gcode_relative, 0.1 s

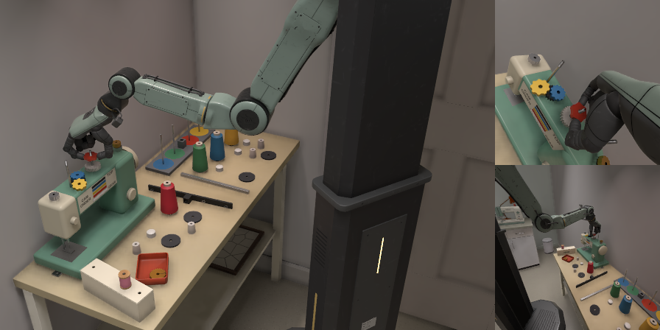R 490 484 255, 7 -5 -100, 49 87 -1, 19, tips 22 30 128, 23 83 130, 8 54 77, -14 51 68. Base. Camera -918 764 1102, 74 -41 -54, -48 -88 0

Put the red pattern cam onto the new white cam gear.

G91 G1 X0.0 Y0.0 Z0.0 A0.0 B0.0 C0.0 S15.9
